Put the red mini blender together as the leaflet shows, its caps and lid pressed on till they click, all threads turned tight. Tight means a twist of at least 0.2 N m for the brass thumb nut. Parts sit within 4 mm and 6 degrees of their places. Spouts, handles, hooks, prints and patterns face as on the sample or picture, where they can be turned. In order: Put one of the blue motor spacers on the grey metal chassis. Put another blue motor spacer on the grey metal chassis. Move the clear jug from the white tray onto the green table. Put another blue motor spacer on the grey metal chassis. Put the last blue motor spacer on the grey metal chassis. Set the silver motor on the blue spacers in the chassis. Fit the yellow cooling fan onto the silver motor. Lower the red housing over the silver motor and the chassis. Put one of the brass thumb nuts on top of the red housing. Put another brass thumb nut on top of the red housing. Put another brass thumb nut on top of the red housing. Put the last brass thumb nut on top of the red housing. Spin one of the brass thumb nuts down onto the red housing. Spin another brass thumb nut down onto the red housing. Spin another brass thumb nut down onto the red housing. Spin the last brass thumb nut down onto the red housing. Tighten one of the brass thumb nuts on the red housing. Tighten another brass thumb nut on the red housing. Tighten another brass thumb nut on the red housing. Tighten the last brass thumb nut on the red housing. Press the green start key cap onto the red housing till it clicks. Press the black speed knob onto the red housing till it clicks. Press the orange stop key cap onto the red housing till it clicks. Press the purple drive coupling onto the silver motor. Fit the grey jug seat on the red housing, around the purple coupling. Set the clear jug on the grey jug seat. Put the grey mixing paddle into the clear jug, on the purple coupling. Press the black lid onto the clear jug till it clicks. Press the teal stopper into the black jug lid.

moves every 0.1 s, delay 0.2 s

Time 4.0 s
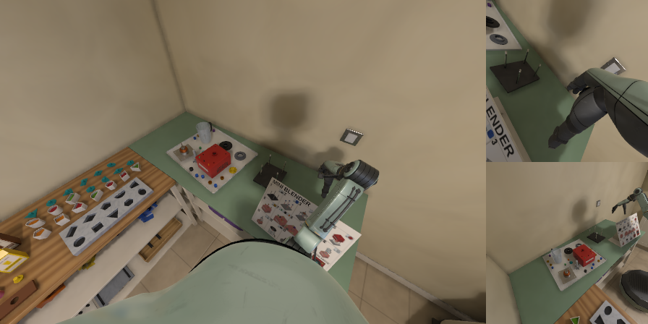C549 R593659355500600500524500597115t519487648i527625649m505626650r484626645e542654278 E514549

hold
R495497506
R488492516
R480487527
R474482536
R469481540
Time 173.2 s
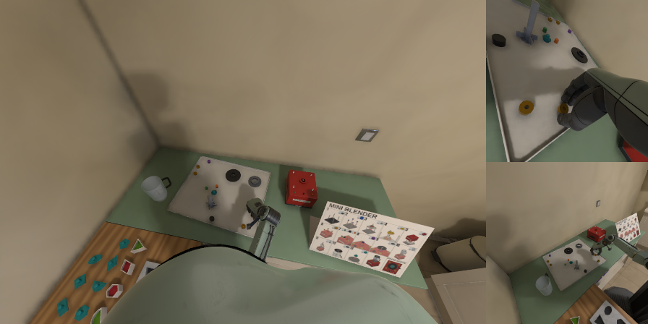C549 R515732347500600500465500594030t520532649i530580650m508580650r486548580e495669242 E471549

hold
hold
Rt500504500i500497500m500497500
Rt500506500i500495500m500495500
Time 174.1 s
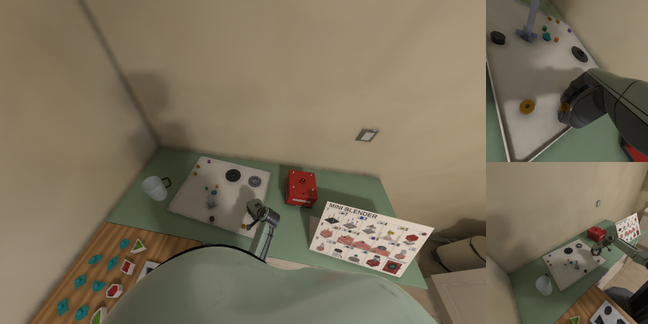C549 R515734347500600500466500594020t519536649i531575650m508575650r486548580e495669242 E471549

Rt501516495i499493498m500493497
Rr500500496
Ri499491497m500492497r500500497
R500497500r500500497
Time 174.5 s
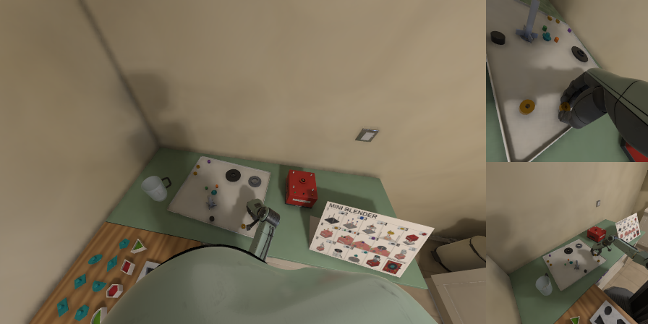C549 R515734347500600500466500594018t520538648i531576650m508575650r486548576e495669242 E471549

R500491500t501512497i499492498m499494498r500501497
R500485500r500501497
R500482500r500501497
R500485500r500501497
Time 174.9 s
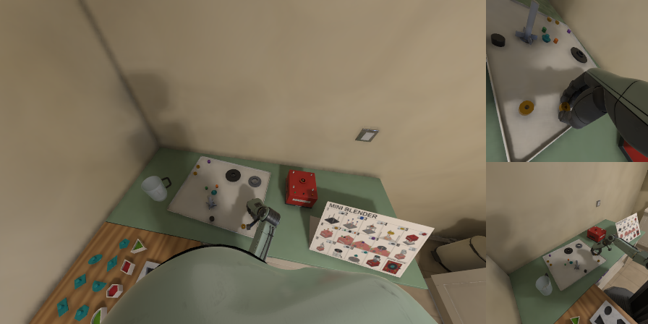C549 R515731347500600500466500594018t520538648i531575650m508574650r486549572e495669242 E471549

R500492500
Rt501515495i498492497m500493497r500501498
Rr500502498
Rt501515496
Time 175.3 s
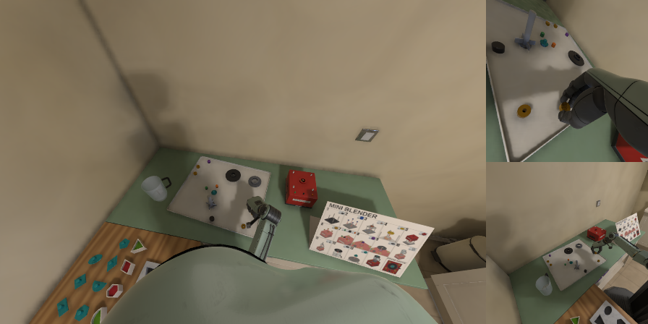C549 R515726347500600500466500594018t520538649i531575650m508574650r486550569e495669242 E471549

R500493500
R501481501
R510470503
R524465507499501500500
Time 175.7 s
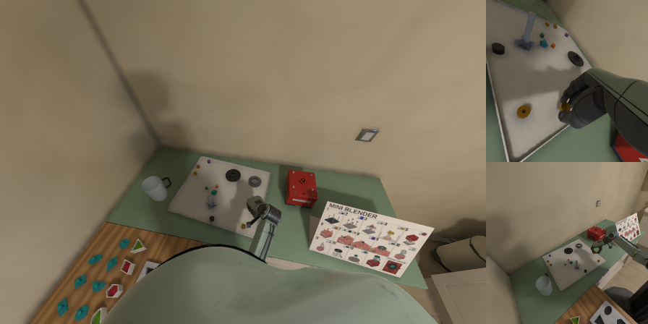C549 R515724347500600500466500594018t520538649i530575650m508574649r486552567e495669242 E471549

R536468511499502500500
R545476514500503500500
R550483515500504500500
R551485515500504500500
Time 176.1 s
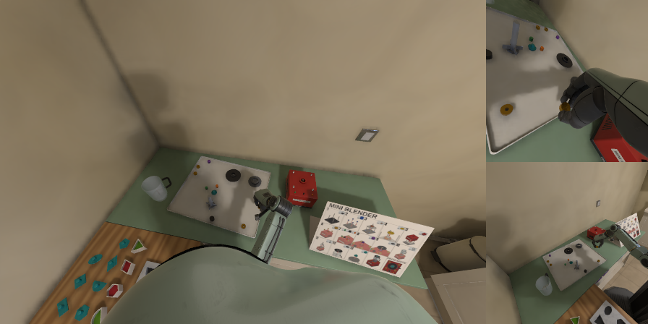C549 R527710351500600500468500595018t520538649i530575650m508574649r486552567e499668248 E471549

R550484515500503500500
R549484515500503500500
R550484515500503499500
R550485515500503499500
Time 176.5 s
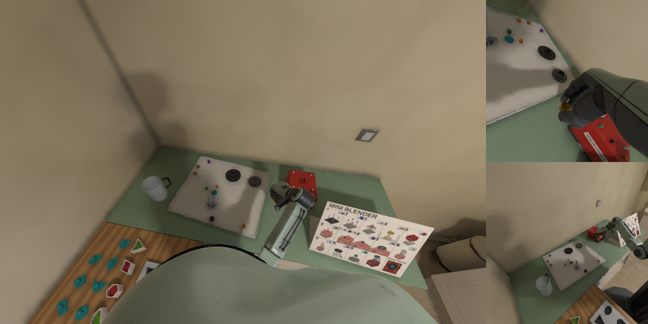C549 R549703357499600501473499596018t520538649i530575650m508574649r486552567e510666261 E471549

R550484515500504499500
R550484515500504499500
R550484515500503499500
R549484515500503499500
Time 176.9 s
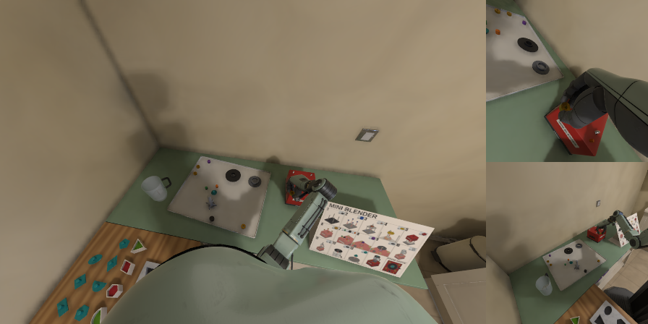C549 R571697364499600500478500597018t520538649i530575650m508574649r486552567e524659273 E471549

R549485515500504499500
R549488514501504499500
R538498511
R522512506
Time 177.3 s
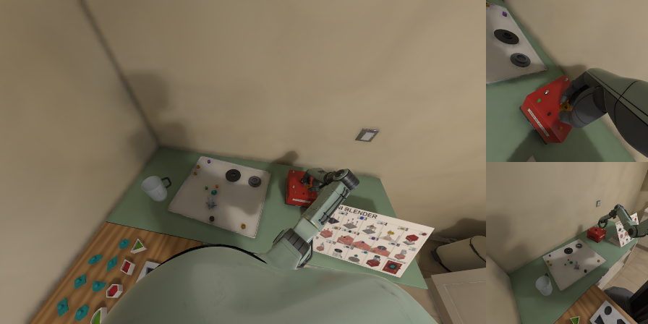C549 R593690371499600500482500598018t520538649i530575650m508574649r486552567e539648283 E471549

R508517502500501499500
R501509501
hold
hold
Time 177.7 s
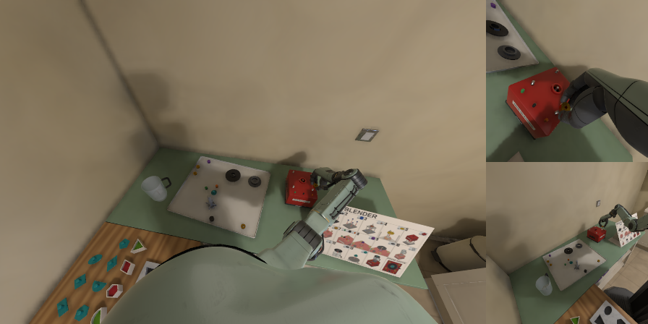C549 R602694373499600500484500599018t520538649i530575650m508574649r486552567e547641287 E471549

hold
R500507499
R500513499501500499500
R499512499
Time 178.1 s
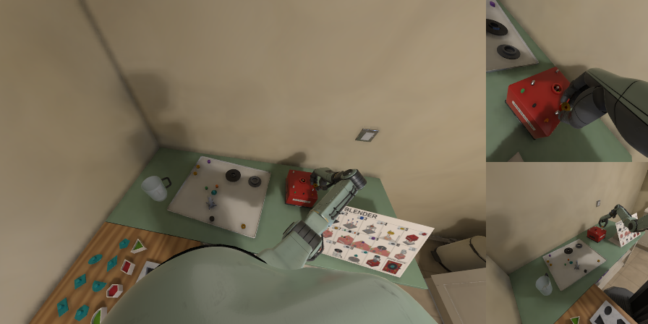C549 R602695373500600500484500599018t520538649i530575650m508574649r486552567e547641287 E471549

R499509500
R500507500
R500506500
R500503500
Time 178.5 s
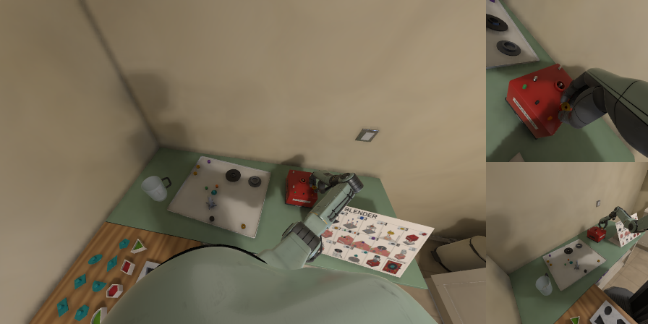C549 R602700373501600501484499599018t520538649i530575650m508574649r486552567e547642287 E471549

hold
hold
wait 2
R500502500
R500504500
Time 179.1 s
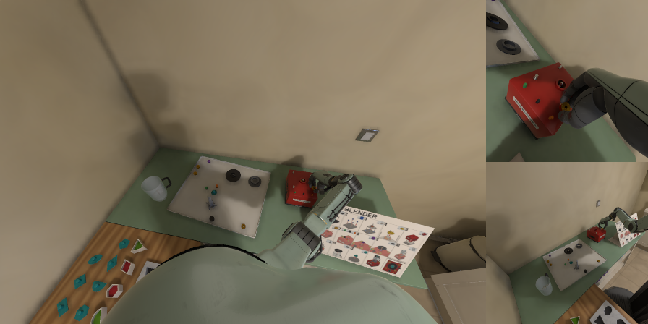C549 R602701373501600501484499599018t520538649i530575650m508574649r486552567e547642287 E471549

R500503500
hold
hold
Rt500507498i500496499m500497499
Rt500499500i500499500m500499500
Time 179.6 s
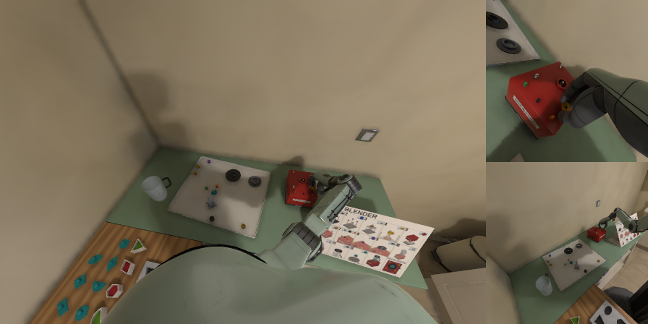C549 R602702373501600501484499599019t520537649i531576650m508575650r486552567e547642287 E471549

Ri500501500m500501500
hold
Rt500499500i500501500m500501500
Ri500501500m500501500
Rt500496500i500505500m500505500
hold
R499500500t500497500i500502500r500499502
Rr500498506
R499493500
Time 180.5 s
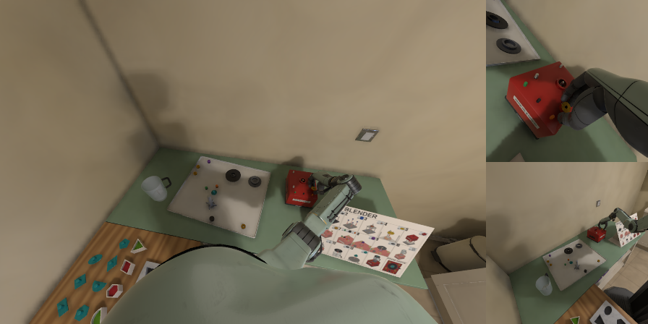C549 R602702373501600501484499599028t519533649i531581650m508580650r486552567e547642287 E471549

R499481499r500499506
R489475495500497500500r500499506
R473478489500493500500r500499506
R460489483499490501500r500499504
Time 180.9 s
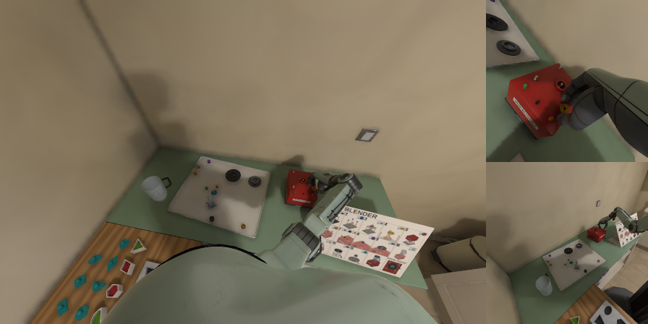C549 R602699373501600501484499599030t519532649i531581650m508581650r486550573e546642286 E471549

R453502480499489501500
R451511480499488501500
R451513480499487501500
R451513480499487501500
